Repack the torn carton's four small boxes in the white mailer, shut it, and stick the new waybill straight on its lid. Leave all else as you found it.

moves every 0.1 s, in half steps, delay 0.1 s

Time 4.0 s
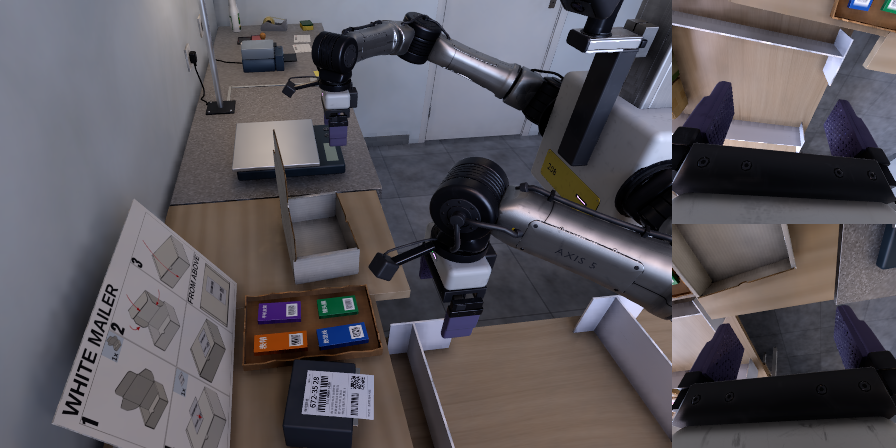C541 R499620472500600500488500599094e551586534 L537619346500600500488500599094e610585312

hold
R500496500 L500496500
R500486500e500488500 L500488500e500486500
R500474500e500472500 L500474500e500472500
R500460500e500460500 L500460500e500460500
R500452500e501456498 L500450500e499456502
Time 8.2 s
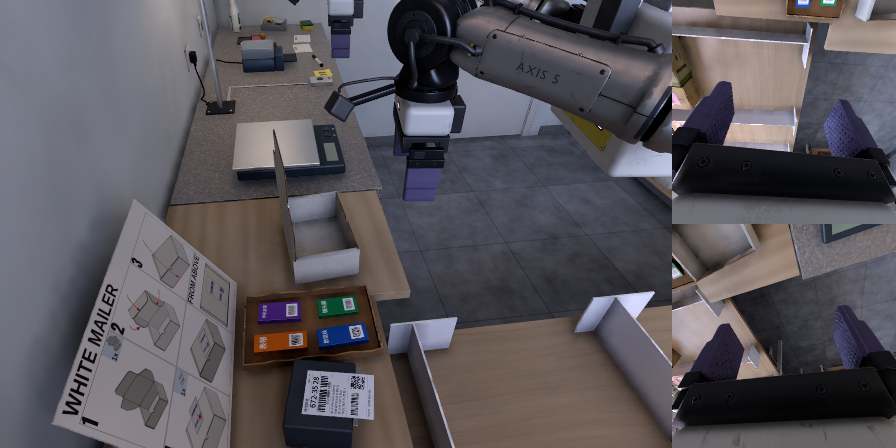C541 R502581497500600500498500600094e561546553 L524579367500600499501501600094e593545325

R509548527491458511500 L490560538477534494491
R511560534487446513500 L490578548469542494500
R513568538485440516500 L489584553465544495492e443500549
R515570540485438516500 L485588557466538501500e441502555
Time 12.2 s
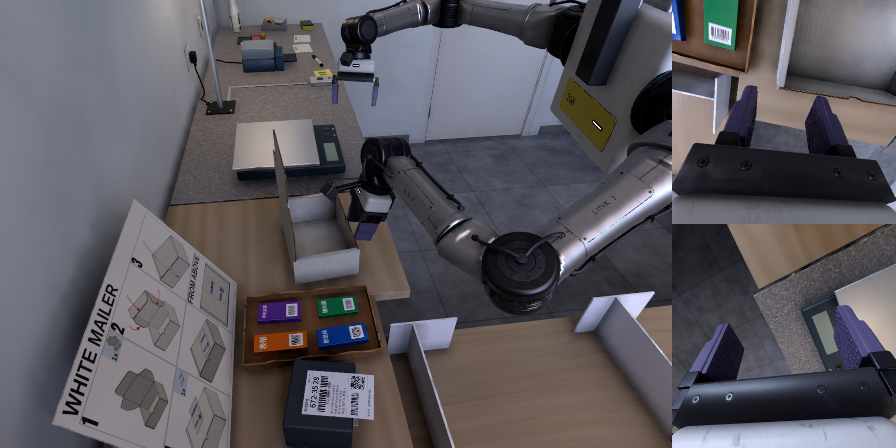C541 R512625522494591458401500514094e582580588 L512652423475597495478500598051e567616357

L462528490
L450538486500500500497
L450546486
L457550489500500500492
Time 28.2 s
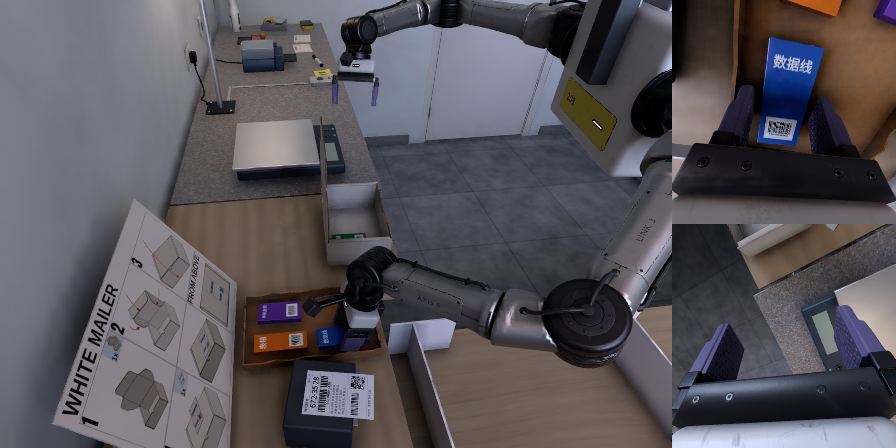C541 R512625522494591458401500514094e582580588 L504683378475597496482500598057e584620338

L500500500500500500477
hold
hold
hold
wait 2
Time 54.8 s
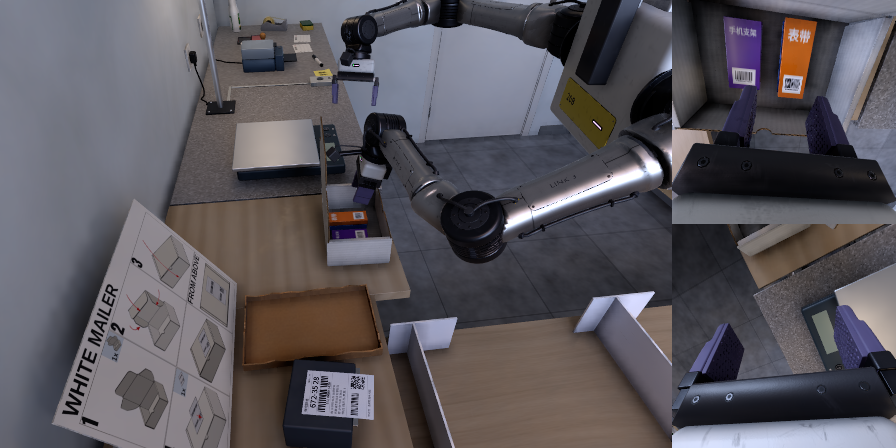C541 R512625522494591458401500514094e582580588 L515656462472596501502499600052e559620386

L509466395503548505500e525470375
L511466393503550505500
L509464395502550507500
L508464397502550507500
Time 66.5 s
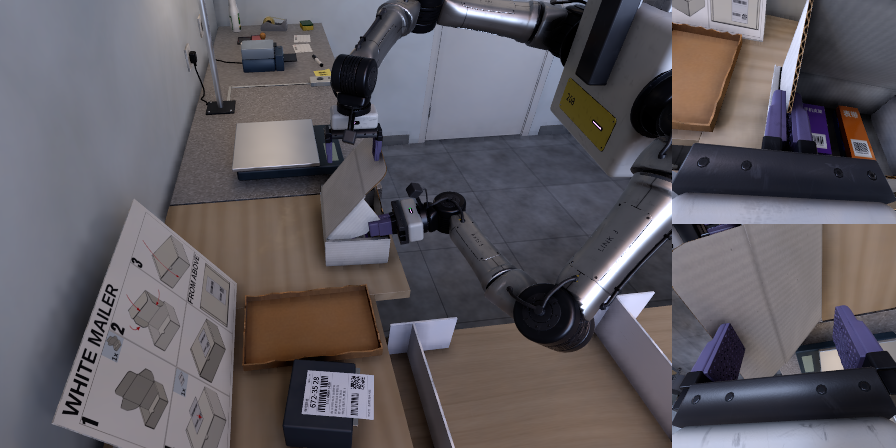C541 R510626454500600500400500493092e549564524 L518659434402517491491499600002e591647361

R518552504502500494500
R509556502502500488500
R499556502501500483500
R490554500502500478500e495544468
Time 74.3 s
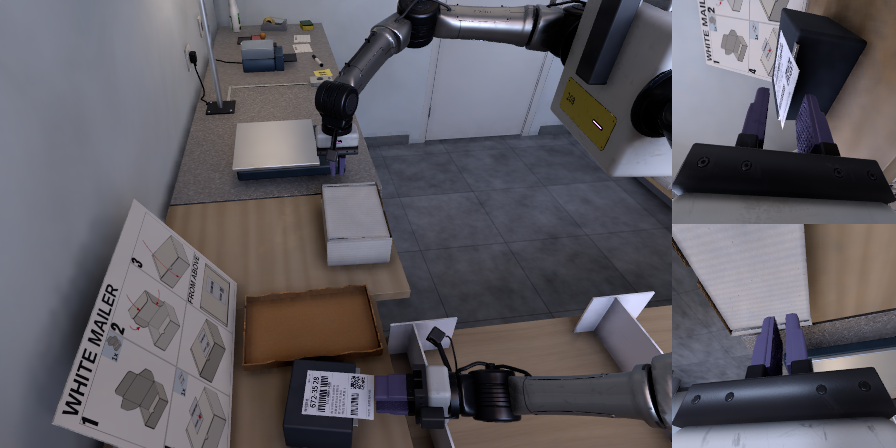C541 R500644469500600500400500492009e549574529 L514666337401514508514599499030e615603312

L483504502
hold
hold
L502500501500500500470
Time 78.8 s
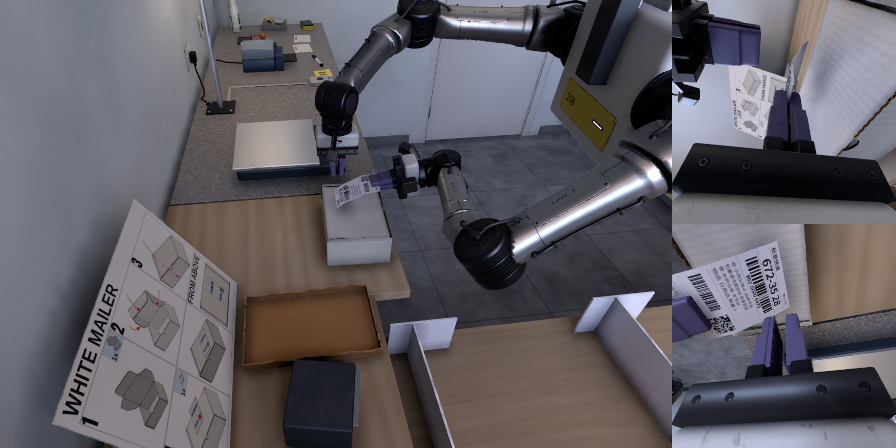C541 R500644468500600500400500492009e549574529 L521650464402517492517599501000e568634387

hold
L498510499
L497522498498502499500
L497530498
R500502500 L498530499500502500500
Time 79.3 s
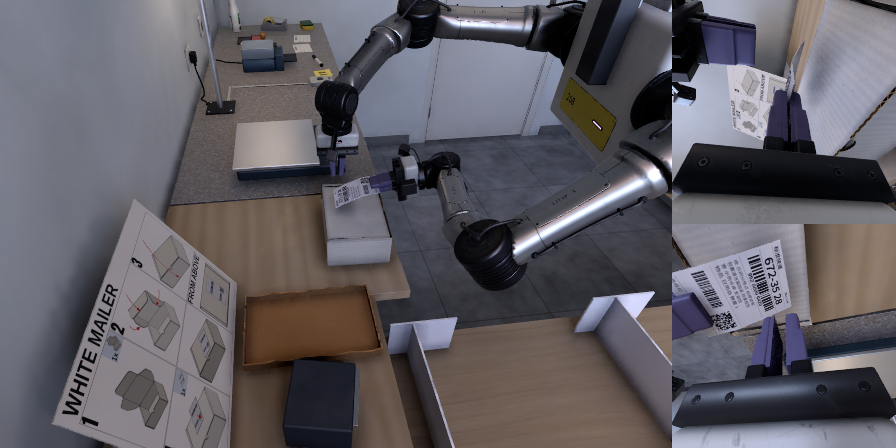C541 R500644469500600500400500492009e549574529 L521652464402517493517598501000e569635386

R499512494 L500530500
R502528488 L500530500
R503548480 L500528500
R503562474 L500522500
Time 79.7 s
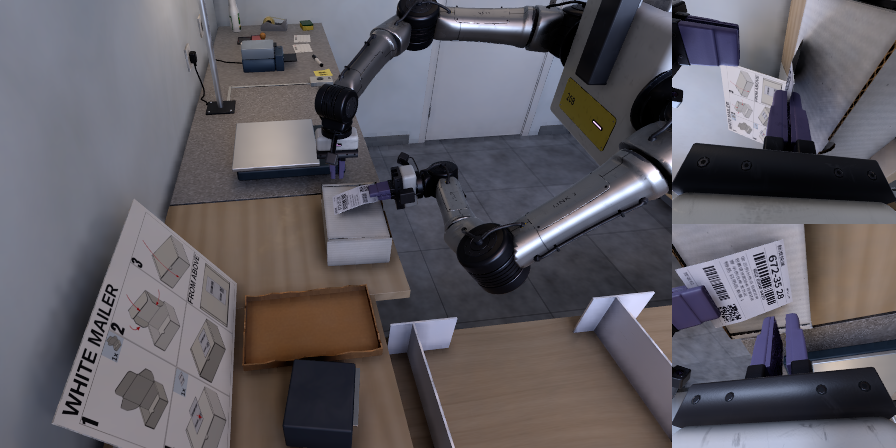C541 R500647467500600500400500492009e549576528 L520658464402517493517599501000e571637386

R503562477e498532468 L500512500
R501552483e500526474
R500542490
R501540496 L500502500
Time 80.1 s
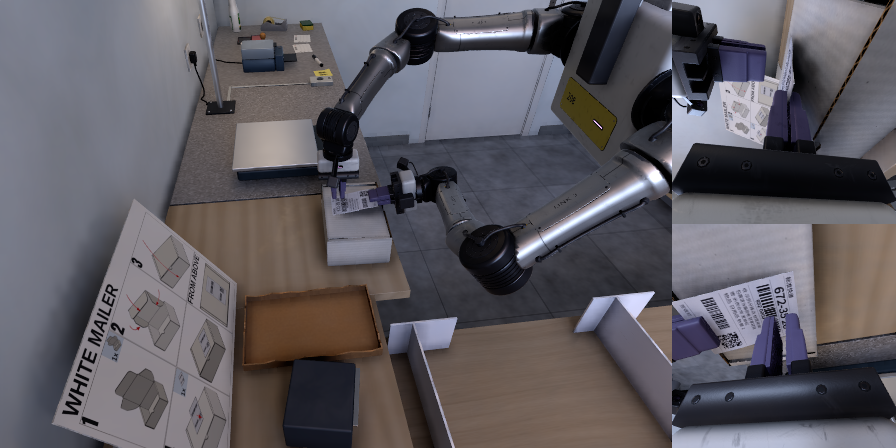C541 R501658463500600500400500492009e548582522 L520661464402517493517599501000e572638387

R501534498
R500528500
R500518500
hold
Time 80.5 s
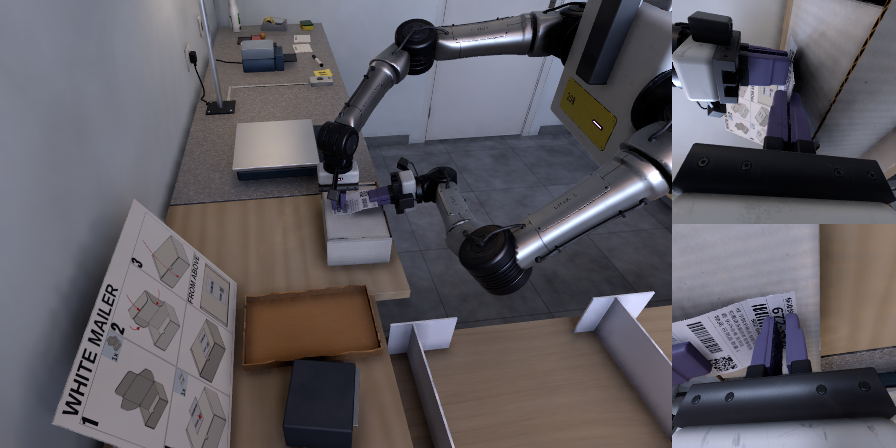C541 R501665462500600500400500492008e549587520 L520661464402517494517598501000e572638387

hold
hold
hold
hold
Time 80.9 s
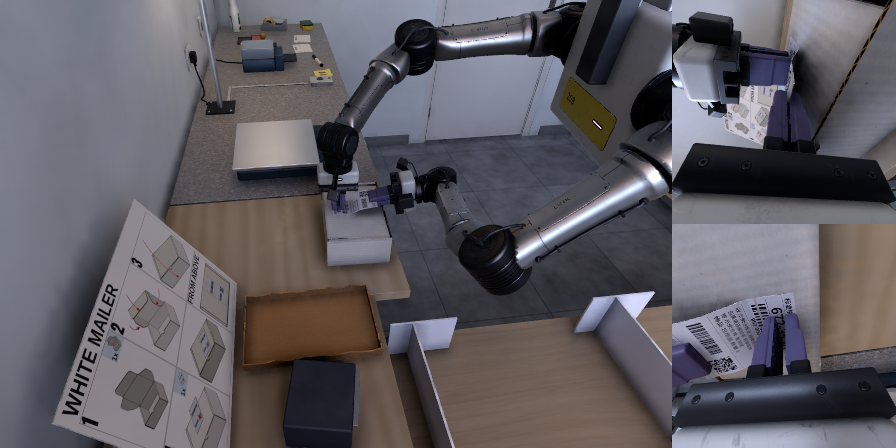C541 R501665462500600500400500492008e549587520 L520661464402517493517598501000e572638387

L503498500
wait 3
L503500500500500500510
L503500500500500500509
hold
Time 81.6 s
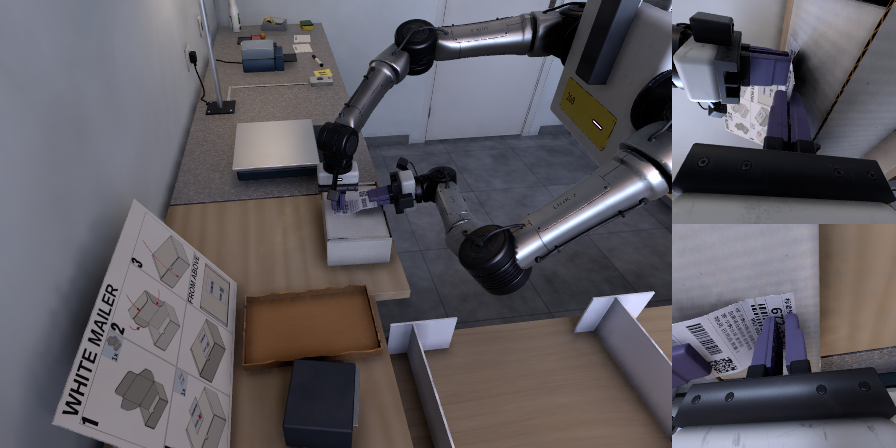C541 R501665462500600500400500492008e549587520 L520661464402517494517598501000e572638387

hold
hold
hold
L507498501
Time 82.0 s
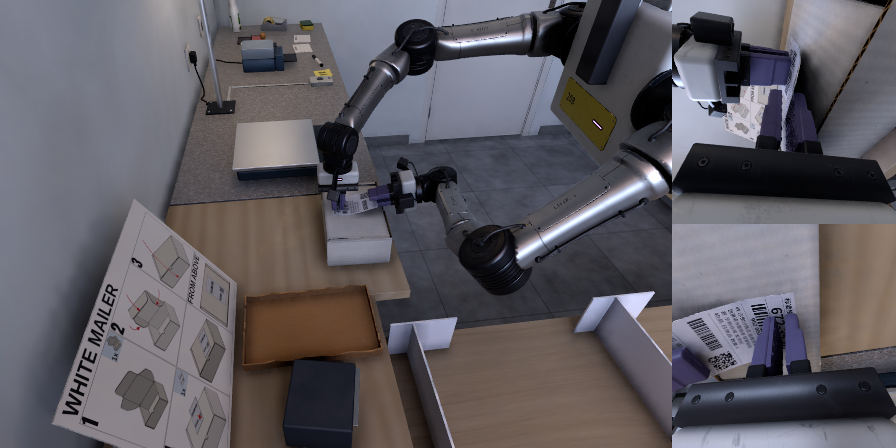C541 R501665462500600500400500492008e549587520 L520661464402517494517598501009e572638387

L520496501e498498499
L532494498500500500503
L539490493500500497500
R502504501 L536484477501500493515
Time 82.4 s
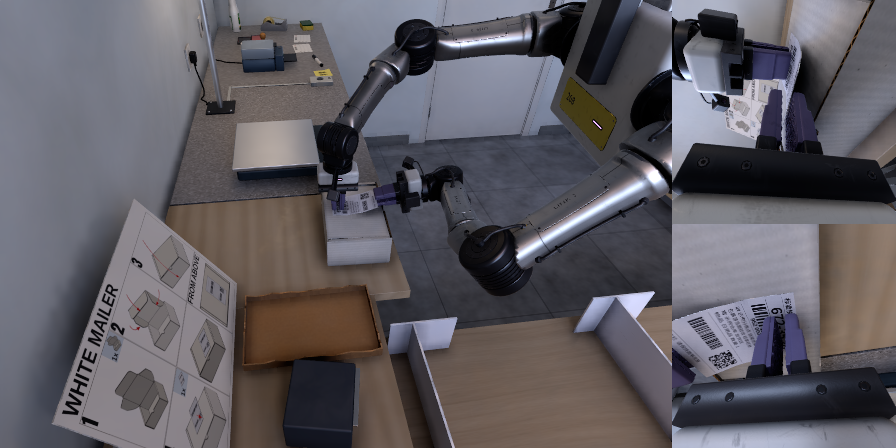C541 R501665462500600500400500492008e549587520 L525660464402517494517598501009e572638386

R504494501 L524478457502500488500
R513488503 L511472435501500483534
R529486502 L508466419502500478500e500470416
R539494503 L508462409501500476540e505462407
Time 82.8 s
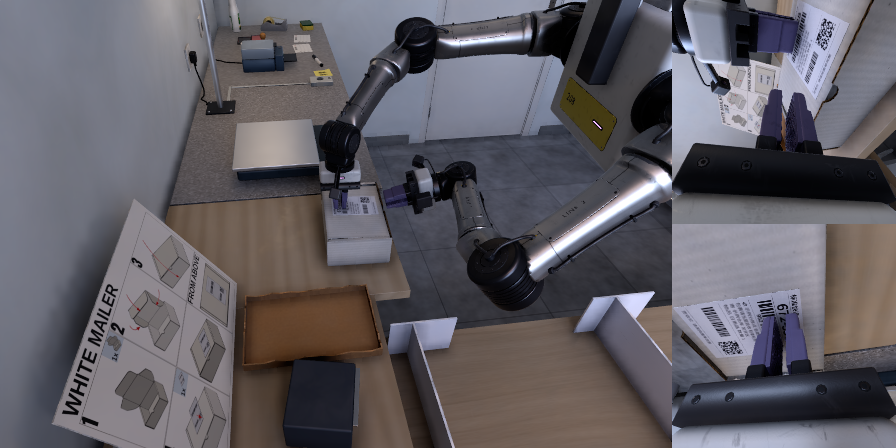C541 R504664463500600500400500492009e549585523 L530654451405529494529596502016e573635373

R544502502 L508460407501500476540e512458405
R534510502 L510462411503500477540e518460412
R517518501 L508466419502500478540e517458421
R504514501 L507474437501498483537
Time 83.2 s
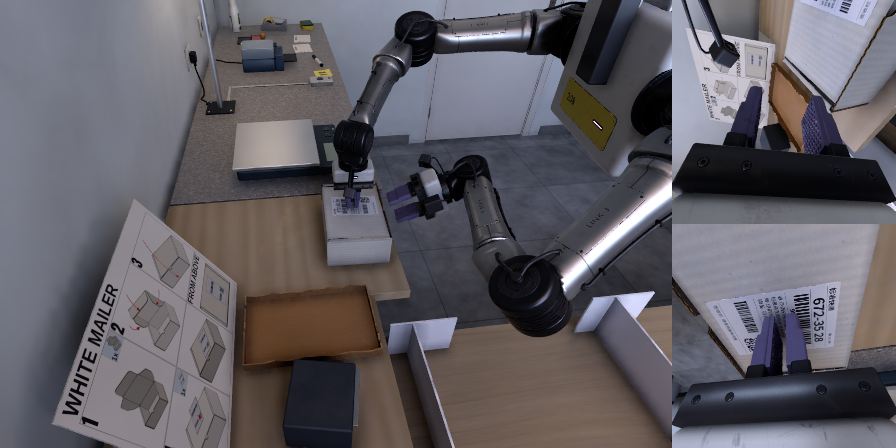C541 R510665463500600500400500492009e549584526 L531647435410543495543590503047e575629358

R502494501 L503482454502498488500
R513486503 L501490476501500493500
R529486502e500476513 L500496490
R540494504
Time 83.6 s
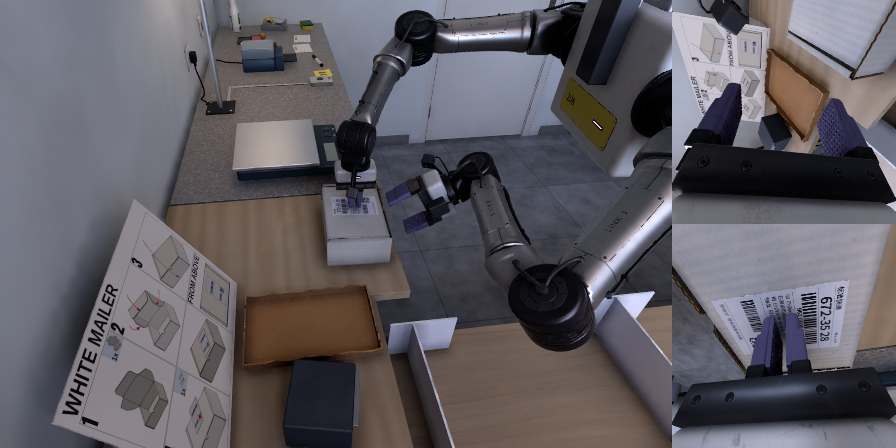C541 R512664463500600500400500492009e549584527 L532644427414550495550587503080e578624348

R545502505
R536512503
R517520501
R504520501
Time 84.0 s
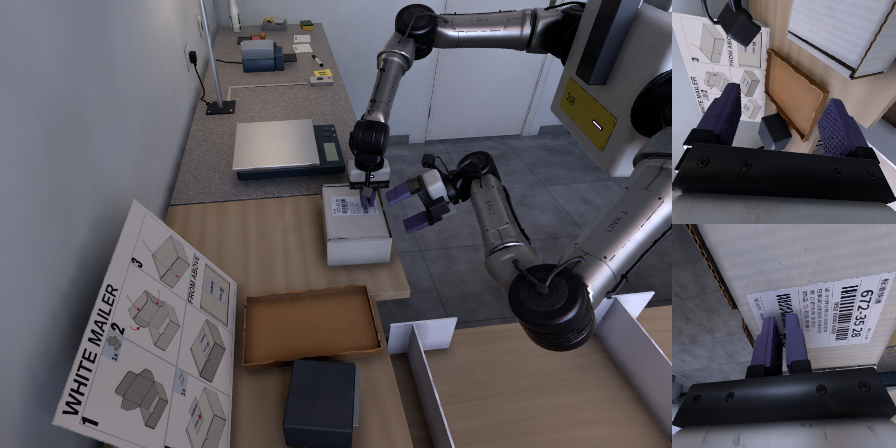C541 R520665464500600500400500492009e549581530 L532644427414550495550587503080e578624348

R500512500
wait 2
R500496500
R500480503500500500506
R498456509
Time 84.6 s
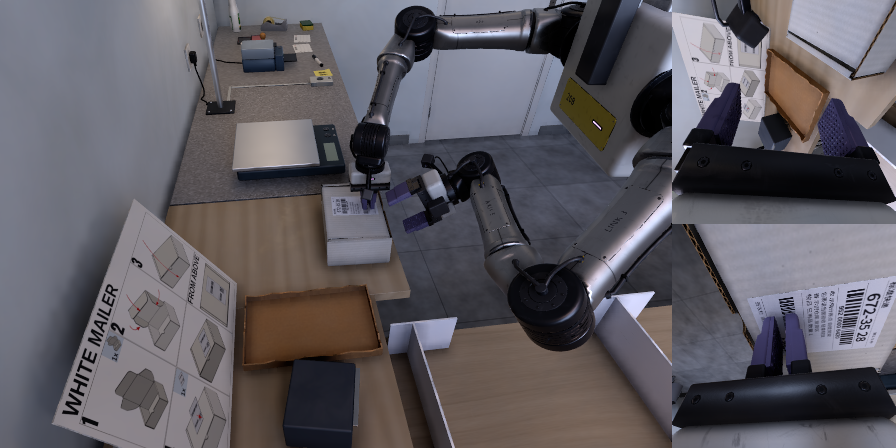C541 R520666464500600500400500492009e549582530 L532644427414550495550587503080e578624348

R495438519500500500526
R492434539e509452543
R489436563500500500538e514452557
R486438578e519456566 L500500500
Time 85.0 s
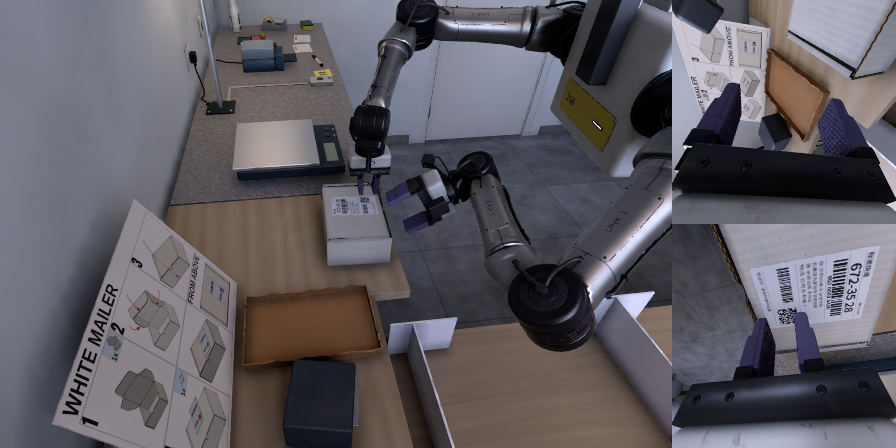C541 R519655468500600500400500492028e550575536 L532644427414550495550587503080e578624348

R487436581500500500536
R487442574
R489450563501500498525
R491464547
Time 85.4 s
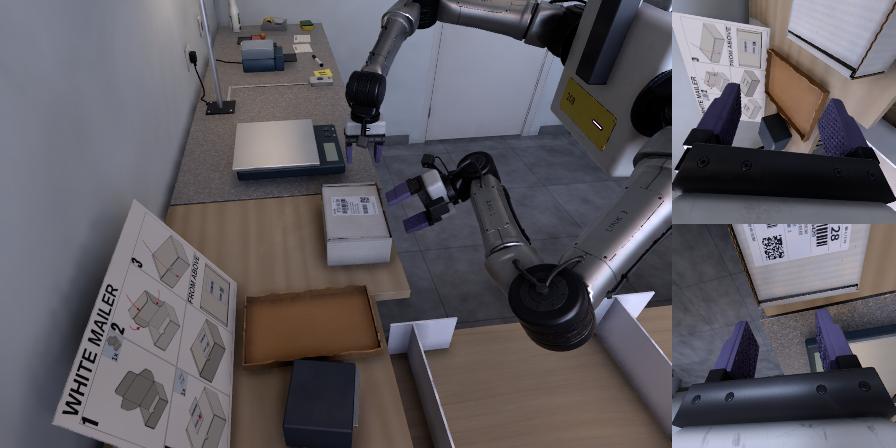C541 R517642484499600500400499492064e555567550 L532644427414550495550587503080e578623348

R495476532
R498488516
hold
hold
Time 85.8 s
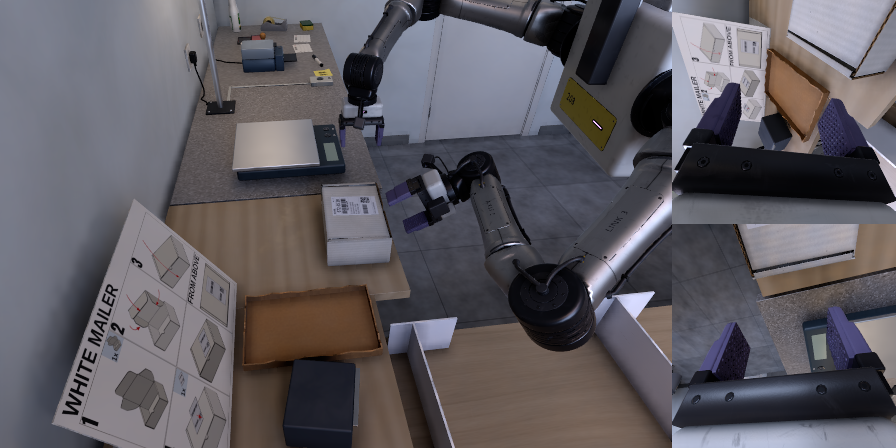C541 R515637491500600500400500492080e558564556 L532644427414550495550587503080e578623348

hold
hold
hold
hold
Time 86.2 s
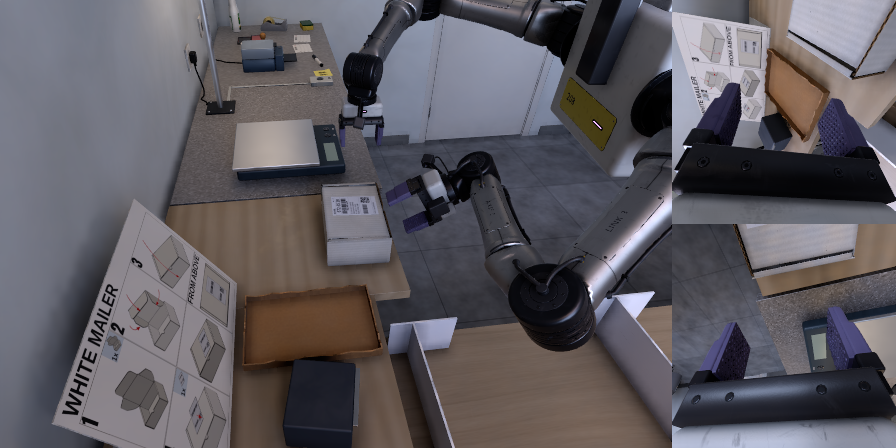C541 R515637491500600500400500492080e558564555 L532644427414550495550587503080e578623348

hold
hold
hold
hold
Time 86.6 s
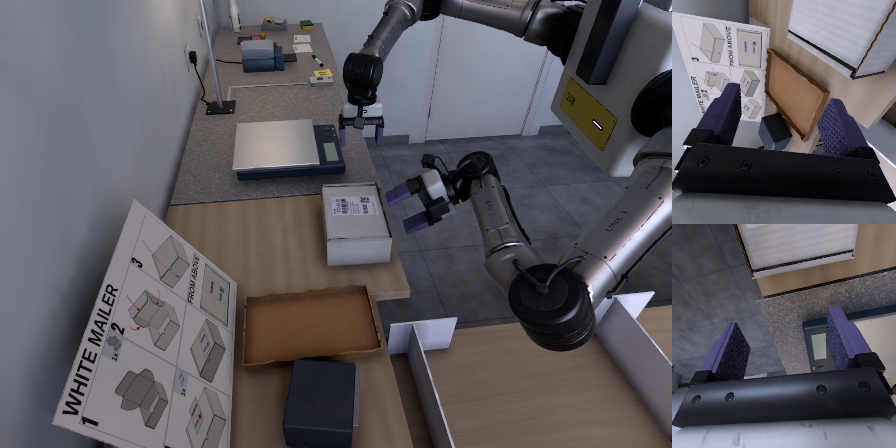C541 R515637491500600500400500492080e558564555 L532644427414550495550587503080e578623348

done
